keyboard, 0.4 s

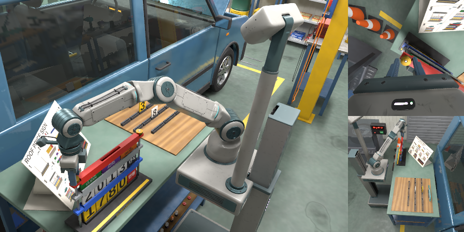R -263 776 729, 0 100 0, -7 0 100, 37. Base. Camera 1905, 5 56 82, 100 -9 0

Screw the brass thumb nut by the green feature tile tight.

> q1 x37
